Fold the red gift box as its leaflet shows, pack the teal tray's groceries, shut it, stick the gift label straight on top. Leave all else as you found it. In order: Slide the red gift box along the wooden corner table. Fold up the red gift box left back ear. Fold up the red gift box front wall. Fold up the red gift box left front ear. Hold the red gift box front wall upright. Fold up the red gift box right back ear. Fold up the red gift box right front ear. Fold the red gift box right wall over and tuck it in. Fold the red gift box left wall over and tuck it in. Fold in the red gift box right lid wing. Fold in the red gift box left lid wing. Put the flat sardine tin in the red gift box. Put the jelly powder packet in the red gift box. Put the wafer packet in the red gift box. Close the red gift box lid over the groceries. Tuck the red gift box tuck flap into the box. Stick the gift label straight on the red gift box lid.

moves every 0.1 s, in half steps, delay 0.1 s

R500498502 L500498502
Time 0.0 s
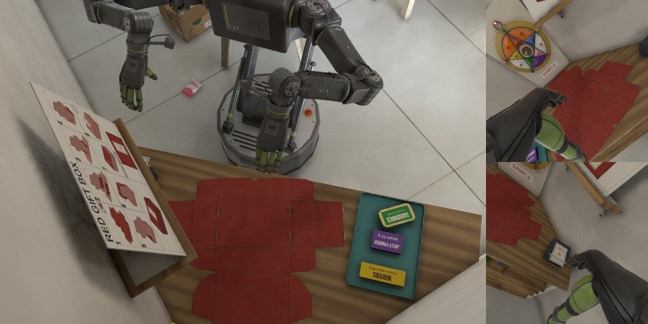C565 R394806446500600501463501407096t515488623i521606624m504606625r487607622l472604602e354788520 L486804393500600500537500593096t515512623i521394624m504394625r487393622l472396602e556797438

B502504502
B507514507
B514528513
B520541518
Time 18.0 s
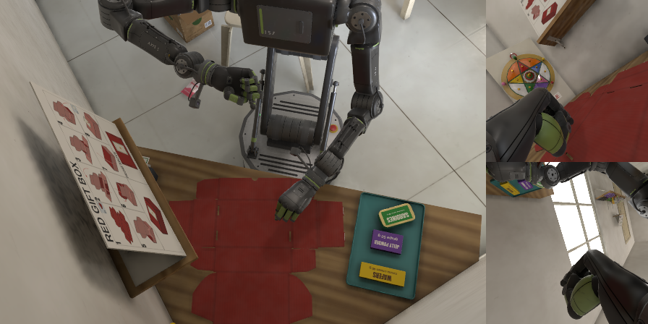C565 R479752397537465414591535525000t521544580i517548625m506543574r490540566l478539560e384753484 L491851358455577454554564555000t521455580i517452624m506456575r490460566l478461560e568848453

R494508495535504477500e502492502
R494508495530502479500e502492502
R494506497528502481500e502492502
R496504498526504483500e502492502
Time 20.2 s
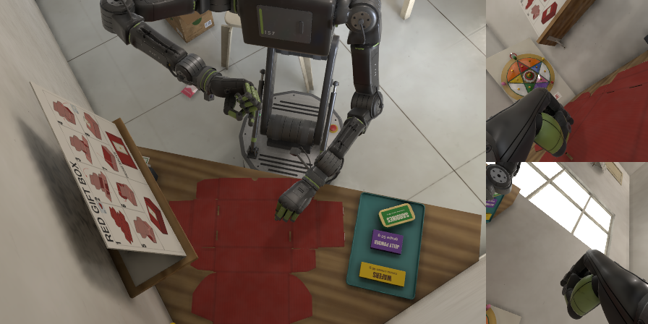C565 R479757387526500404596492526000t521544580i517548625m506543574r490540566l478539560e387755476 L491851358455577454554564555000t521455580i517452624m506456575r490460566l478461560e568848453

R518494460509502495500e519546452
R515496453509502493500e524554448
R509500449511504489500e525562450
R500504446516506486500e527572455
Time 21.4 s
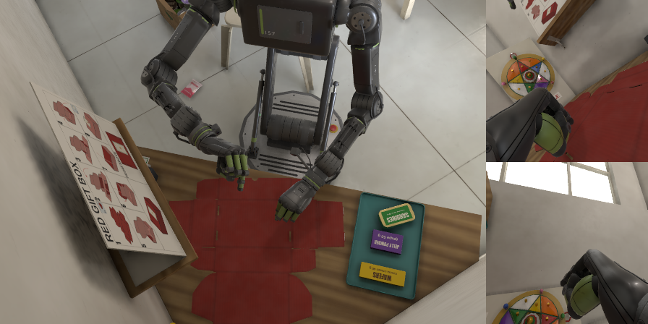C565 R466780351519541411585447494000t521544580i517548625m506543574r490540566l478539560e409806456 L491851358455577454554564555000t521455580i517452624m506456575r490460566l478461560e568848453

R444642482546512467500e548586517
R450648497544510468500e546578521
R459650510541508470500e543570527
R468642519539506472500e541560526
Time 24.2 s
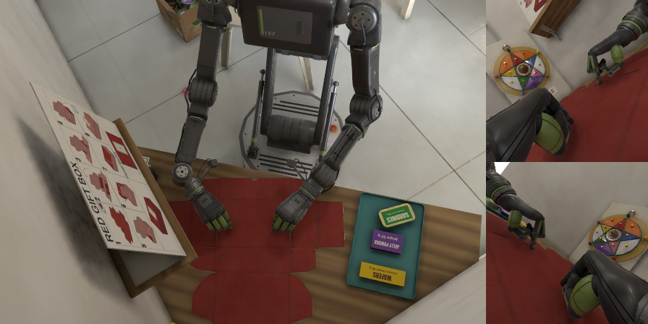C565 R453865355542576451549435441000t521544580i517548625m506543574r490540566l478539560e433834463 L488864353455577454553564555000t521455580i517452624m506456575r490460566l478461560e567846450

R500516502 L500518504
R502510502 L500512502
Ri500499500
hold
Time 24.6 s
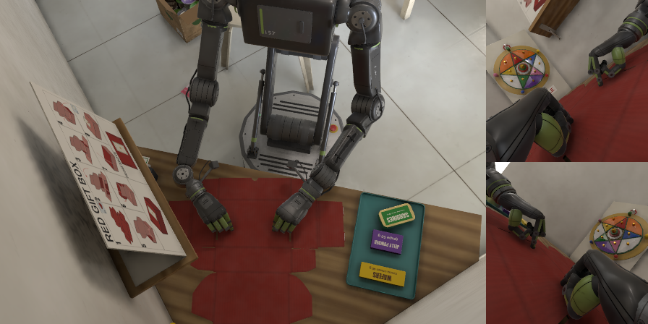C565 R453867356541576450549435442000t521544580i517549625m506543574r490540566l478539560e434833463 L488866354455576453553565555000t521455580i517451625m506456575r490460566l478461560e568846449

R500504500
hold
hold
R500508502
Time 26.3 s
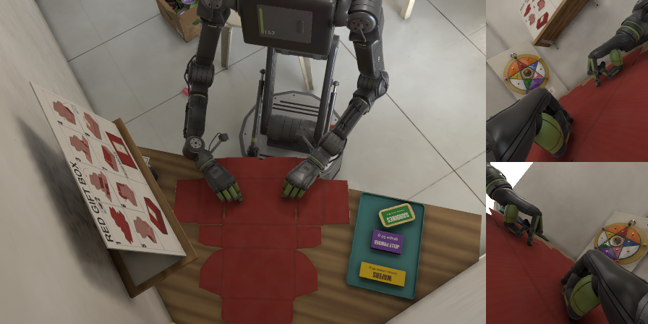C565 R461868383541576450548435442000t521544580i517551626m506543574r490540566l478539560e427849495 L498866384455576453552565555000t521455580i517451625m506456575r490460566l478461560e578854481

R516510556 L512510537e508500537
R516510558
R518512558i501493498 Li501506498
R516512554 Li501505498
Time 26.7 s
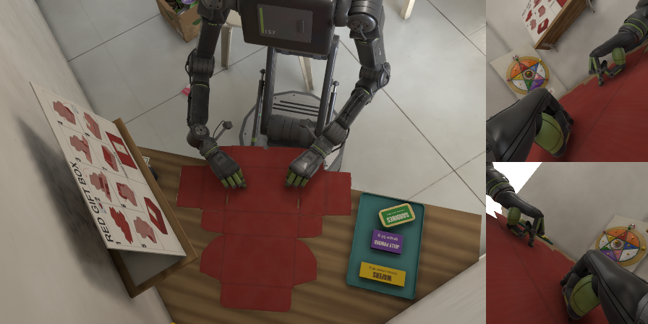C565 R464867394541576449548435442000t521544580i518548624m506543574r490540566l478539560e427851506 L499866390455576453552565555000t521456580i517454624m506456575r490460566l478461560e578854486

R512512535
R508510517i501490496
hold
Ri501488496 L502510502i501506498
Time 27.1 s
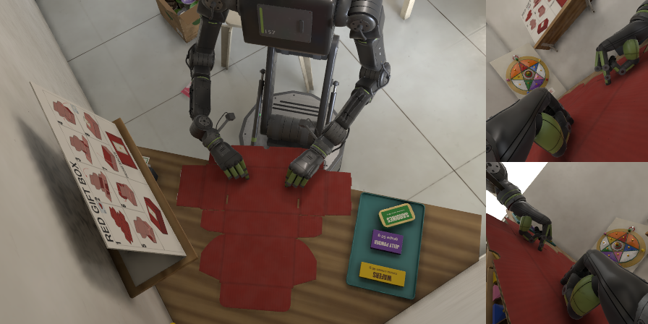C565 R466867400541576449548435442000t521544580i517550625m506543574r490540566l478539560e426852510 L500866390455576453552565555000t521456580i517453624m506456575r490460566l478461560e579854486

R505510509i501489496 L503510506
R509510527i502488495 L512510523
R517512548i502489496 L518510540i501506498
R520512558 L515510534
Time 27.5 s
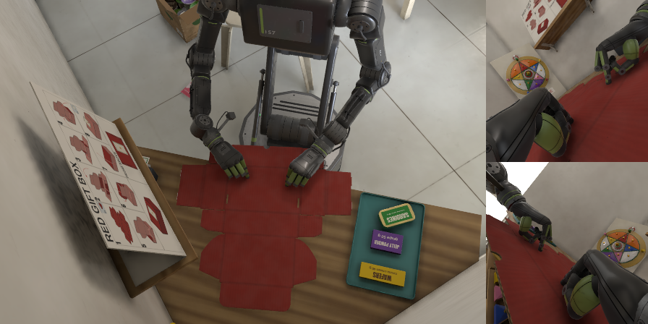C565 R467867403542576449548435442000t521544580i517550625m506543574r490540566l478539560e427852514 L501866393455576453552565555000t521456580i517451625m506456575r490460566l478461560e581853490

R518510558i502488495 L508508517
R512510537i502487495 Li501508497
R506512515i502487495
L502510498
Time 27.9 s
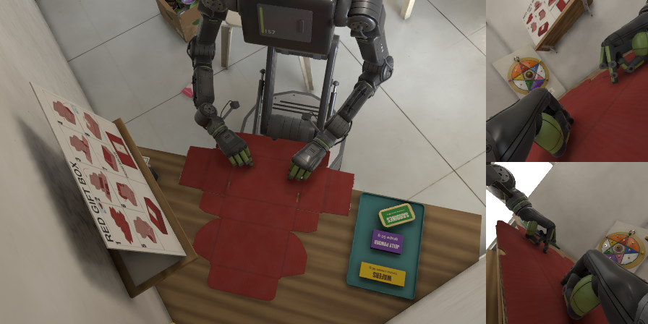C565 R469867411541576449548434442000t521544580i517550625m506543574r490540566l478539560e427852521 L502866396455576453552565555000t521456580i517453624m506456575r490460566l478461560e582853491

R504512504504498502500
Ri502487495 Li501506498
hold
R502510504 L504506498
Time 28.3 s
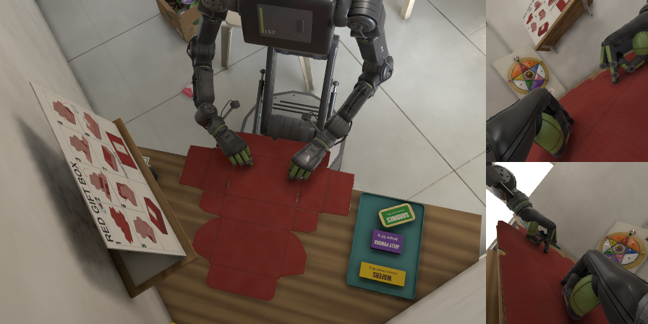C565 R469867411541576450549435442000t521544580i517549625m506543574r490540566l478539560e427852521 L502866396455576453552565555000t521456580i517453624m506456575r490460566l478461560e582853491

R502498504 L504490496i501505498
R503484506i503487494 L503468490504500498500
R511482511502504500500i502489495 L499454468514502503500i501504498
R518484518502508500500 L498450441523504508500i499500500
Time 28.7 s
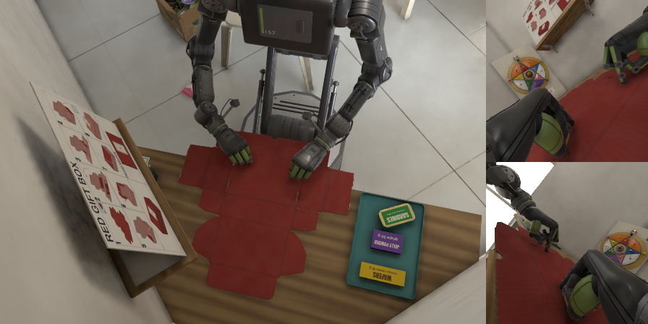C565 R470865412540577450549436441000t521543580i519537620m506543574r490540566l478539560e427852522 L502860393454578457552563558000t521456580i518457623m506456575r490460566l478461560e580853487

R531490529504512502500i499503502 L498460421529504511500i500499501
R542492539504516502500i499504502 L499468413533504514500e481488393
R540492536502516502500i499506502 L503474416535502514500i500498501
R527494527502512502500i499505502 L506476422535498514500
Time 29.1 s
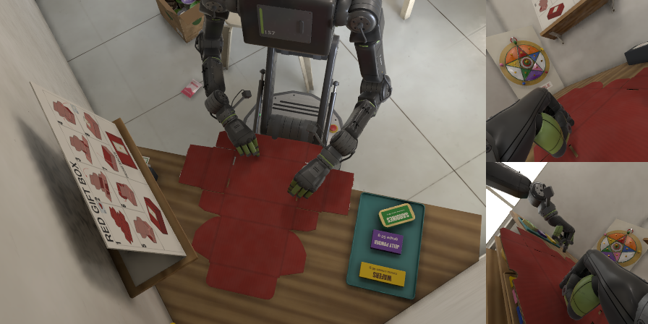C565 R478863419534579448543438434000t521543581i518543623m506543574r490540566l478539560e437853531 L501853376445581479549552570000t521456580i518455624m506456575r490460566l478461560e576851464

R512508515 L513480431533490514500
R503520506500502500500i499504501 L518484440531484513500i499498501
R500518502 L522486446531482513500
L523488452529480511500
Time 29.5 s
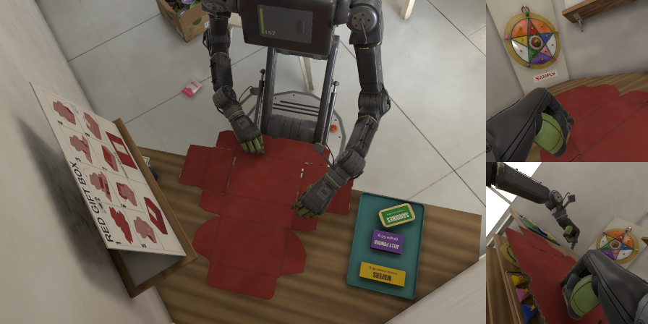C565 R479866421532579448541439433000t521544580i518546624m506543574r490540566l478539560e440853534 L505850363439579493537537585000t521456580i517453624m506456575r490460566l478461560e572846452

Ri500502501 L525490456527478511500
L524492458527476511500
L526490461527476513500
L526490463527476513500
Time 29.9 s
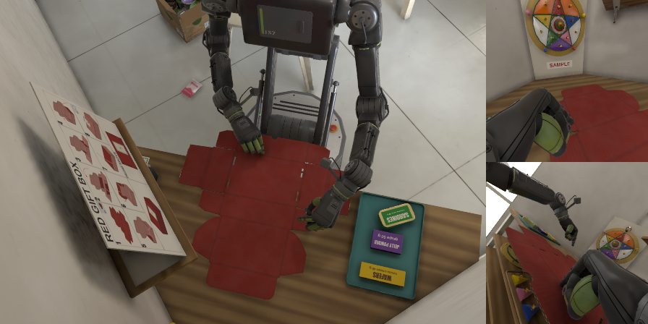C565 R479866421532579448541439433000t521544580i518547624m506543574r490540566l478539560e440853534 L510848353432574499519520596000t521456580i517453624m506456575r490460566l478461560e569843445

L524492464527476511500
L522494464525476511500
L522494464525476513500
L520496466527476513500
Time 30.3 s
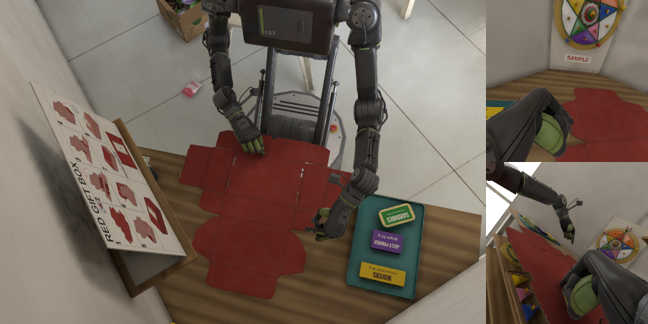C565 R479866421532579448541439433000t521544580i518548625m506543574r490540566l478539560e440853534 L515847345426567501501500600000t521456580i517453624m506456575r490460566l478461560e566840440

L517496468527476513500
L515496467525476513500
L512496467525476515500
L507496469525478515500
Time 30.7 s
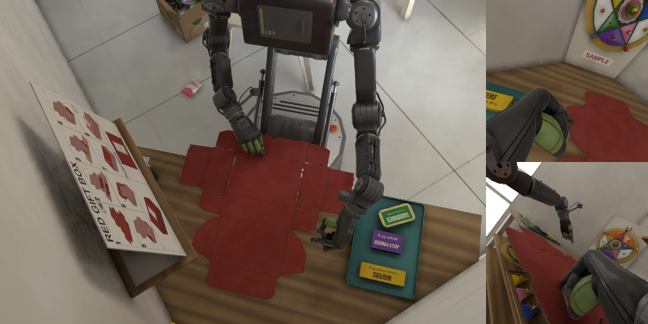C565 R479866421532579448541439433000t521544580i518548625m506543574r490540566l478539560e440853534 L518846337419559499484479597000t521456580i517453624m506456575r490460566l478461560e563835434

L501500470524480517500e491474475
R500500502 L497508472522480516500e499476476
R500506502 L495522473522478516500e494480481
R500514502 L495536475522478518500
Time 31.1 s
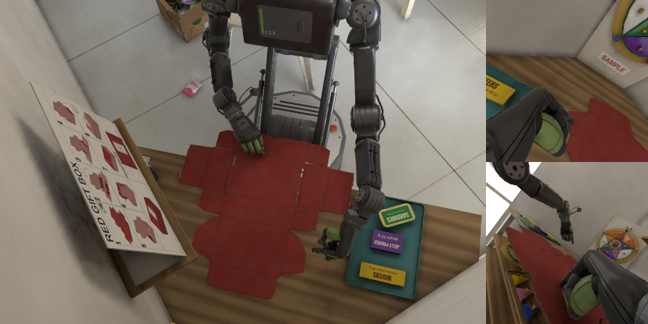C565 R479867421532579448541439433000t521544580i518548625m506543574r490540566l478539560e440853534 L517849330413548496474460588000t521456580i517453624m506456575r490460566l478461560e561830429

R500520502 L492548477522476518500
R500520502 L490552479520478516500
R498510502 L493532487513486511500
R500502502i499499500
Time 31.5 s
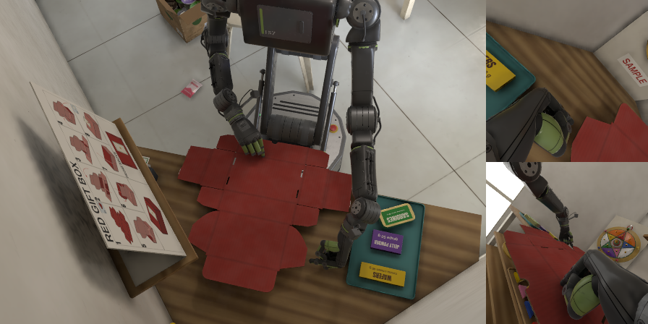C565 R479870421532579448541439433000t521544580i517549625m506543574r490540566l478539560e438853534 L515858325408538490468444576000t521456580i517453624m506456575r490460566l478461560e557827426

hold
hold
L481498508500500500500
R498498502i500498499 L460498514
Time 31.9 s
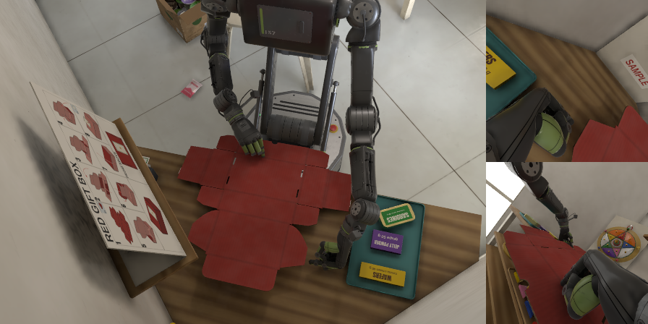C565 R479870421532579448541439433000t521544580i517549625m506543574r490540566l478539560e438853534 L514858325408538489468444576000t521456580i517453624m506456575r490460566l478461560e557827427

R496488502i500497499 L450498517502498502500
R496476502 L454498515
R498464502i500497499 L473498511502500502500
R500458502502500500500i500501500
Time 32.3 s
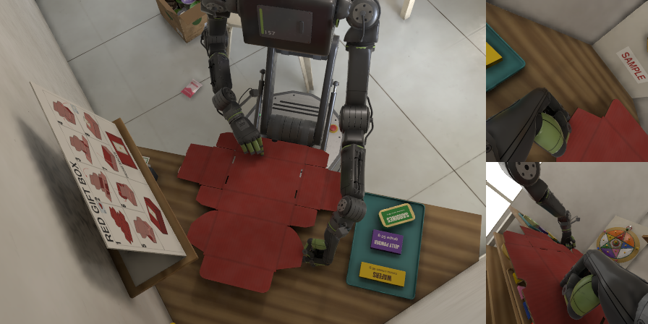C565 R479866421532579448541439433000t521544580i518546624m506543574r490540566l478539560e439853534 L505858328408537489468442575000t521456580i517453624m506456575r490460566l478461560e553830429

R499458494510506501500 L502496502
R494464483518512504500e536512464
R490474479525516507500i500499500e528512449 Li500498501
R486480476529520507500e521510438
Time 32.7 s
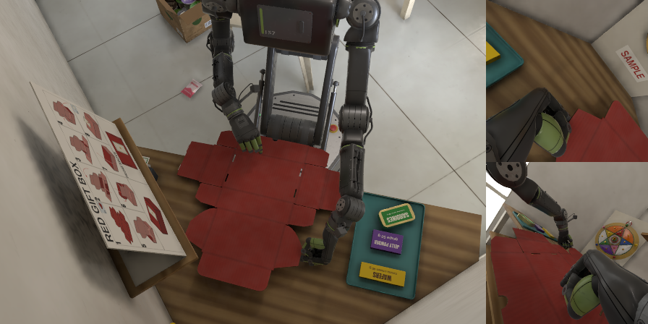C565 R477859418526586456537449423000t521544580i517547624m506543574r490540566l478539560e445855527 L505858328408537489468442575000t521456580i517453624m506456575r490460566l478461560e553829429

R487486474529520507500i500499500e513508431
R488490477528518505500i500501500e503504432
R491494487518512504500e499502456 L500496502
hold
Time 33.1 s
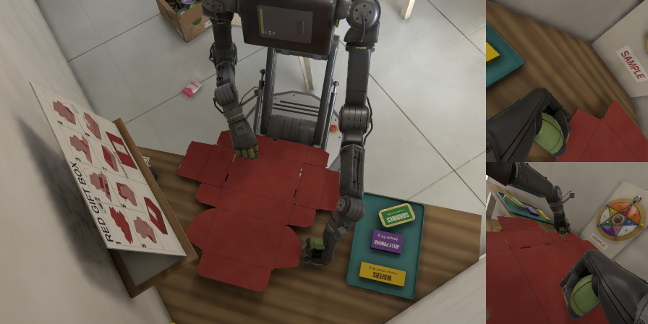C565 R474858414518594470528466410000t521544580i518546624m506543574r490540566l478539560e447856514 L505858328408537489468442575000t521456580i517451625m506456575r490460566l478461560e553830429

Li500501500
Ri500502501
hold
Li500501500
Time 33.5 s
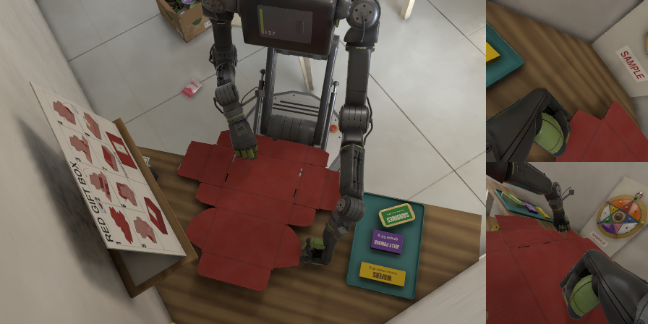C565 R474858414517594470528466410000t521544580i518546624m506543574r490540566l478539560e447856514 L505858328408537489468442575000t521456580i517452625m506456575r490460566l478461560e553830429

L498498502i499500500
Ri499501500 L498498502
R500500502
hold
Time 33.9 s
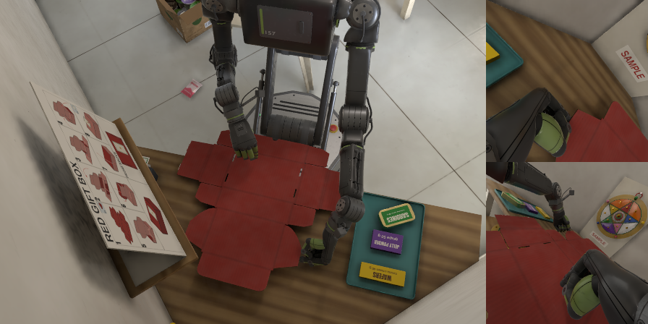C565 R474858414517594470528466410000t521544580i518546624m506543574r490540566l478539560e447856514 L505858328408537489468442575000t521456580i517452625m506456575r490460566l478461560e553830429

R500498502
Ri500502501
Rt502502501i499505502m500500501 Li500501500
Rt512513506i497531505m499499515r500499507l500500501
Rt525527508i500564498m498529545r499508534l500499513
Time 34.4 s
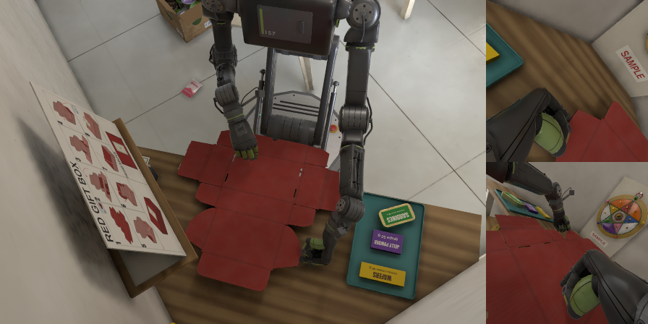C565 R474858414517594470528466410000t525547582i516553626m506542578r490540567l478539560e447856514 L505858328408537489468442575000t521456580i517452625m506456575r490460566l478461560e552830429

Rt530539503i506583479m498581544r495550553l492522540 Li500501500
Rt525543492i511566471m499602515r493594532l484565536
Rt513536483i508535477m500578487r494595497l480580512
Rt500522486i505512489m501535482l488561488
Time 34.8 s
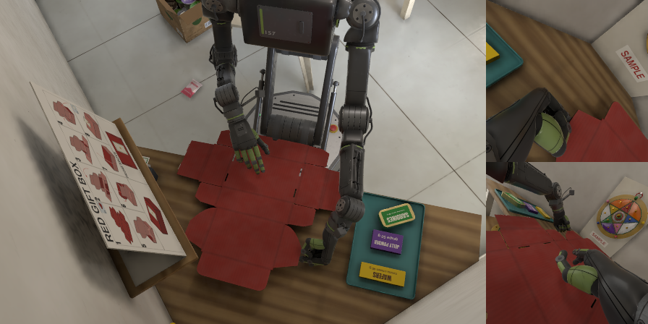C565 R474858414517594470528466410029t560594582i524636605m504639614r483624614l462595603e447856514 L505858328408537489468442575000t521456580i517453624m506456575r490460566l478461560e552830429

Rt498509492m500511491l498527483
Rt496504497i501500499m500506494r500505495
R500522502i501500499m500505495r500502498l501504496e481498510 Li499499500
R500562502t498501500i501502497e447494523
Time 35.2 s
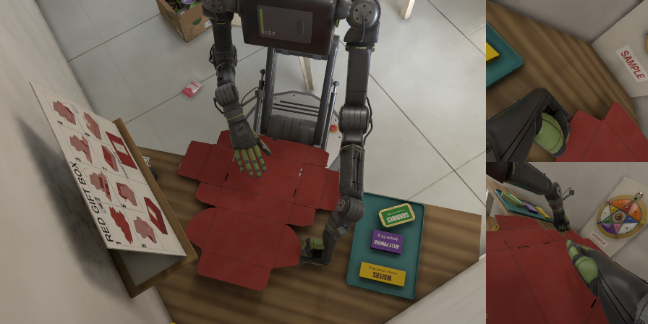C565 R474860414517594470528466410026t556604573i526639601m504652603r483644598l460622586e445856515 L505858328408537489468442575000t521456580i517453624m506456575r490460566l478461560e552829429

R498582502t499500501i501504495e443492526
R496576502i500503497e470494521 Li499498501
R500558502r500501500e492498515
R502542502 Li499497501
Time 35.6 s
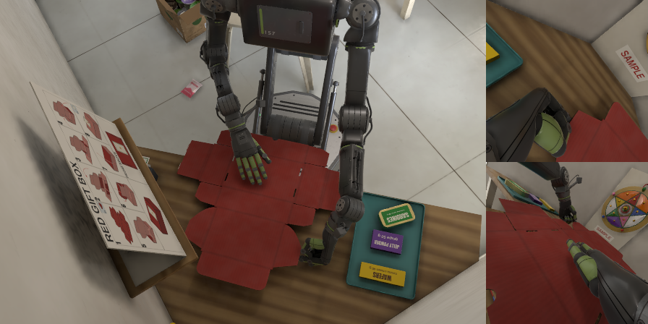C565 R474876414517594470528466410029t556604574i527644597m504654602r483645597l460623585e438855520 L505858328408537489468442575000t521456580i517452625m506456575r490460566l478461560e552829429

R500530502
R500528502r500498502
R500530502r500496503
R500534502m500499501r500497503 Li500502499
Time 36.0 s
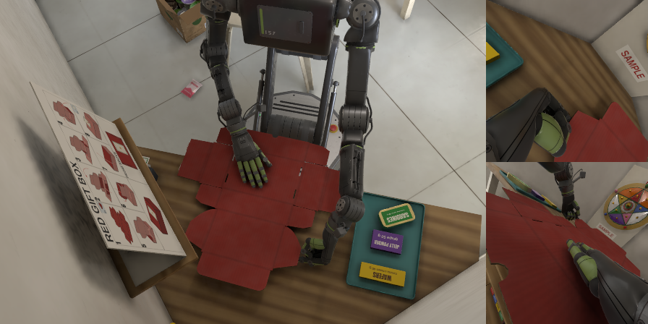C565 R474882413518593469528465411030t556604574i527644596m504655600r483647595l460623585e438855521 L505858328408537490468442575000t521456580i517450625m506456575r490460566l478461560e552830429

R500532504r500498502
Ri500499501m500497503r499498503
R500522504510500501500m500496505 Li500503499
Rm500495506r499495505
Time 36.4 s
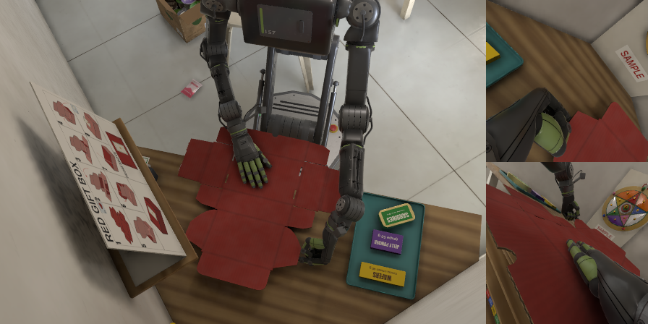C565 R474883413518592465528461412033t556604574i527646593m505657597r483649592l460626582e438855522 L505858328408537489468442575000t521456580i517450625m506456575r490460566l478461560e552829428

R499518506i500496505r499495506l500497504
R499520506i500495505m500494507r499494507l500496505 Li500501500
R499526506i500495506r499493509
R499528506i500495506m500494507r499492509 Li500502499
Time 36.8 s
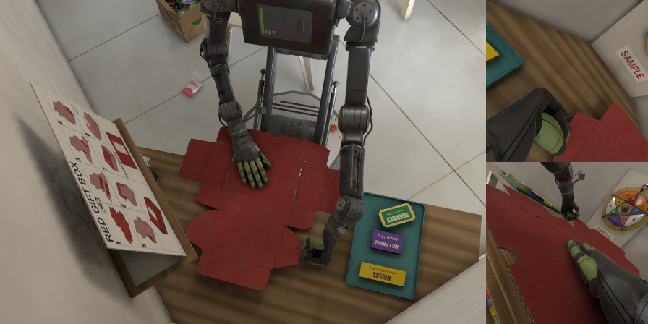C565 R474884413518592464528460412032t556604574i527646594m505657598r482648593l460625582e438855523 L505858328408537489468442575000t521456580i517450625m506456575r490460566l478461560e552829428

Ri500496505m499494508r499493508l500495505 Li500504499
Ri499494507m499493508r499492509 Li500505498
Rm499492509l500494506
Ri499493507r499492509 Li500505499
